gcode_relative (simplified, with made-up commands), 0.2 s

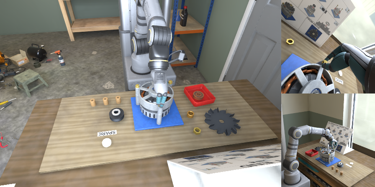R 533 -8 129, -2 1 -100, 98 -21 -2, 2, tips 12 29 104, 13 50 105, 5 37 55. Base. Camera 913 -127 527, -74 10 -67, 14 99 -1

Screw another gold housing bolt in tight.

G91 G1 X-1.1 Y0.7 Z-0.2 A0.1 B0.0 C-21.2 S0.0
M100 (middle) 0.0 0.1 -1.4
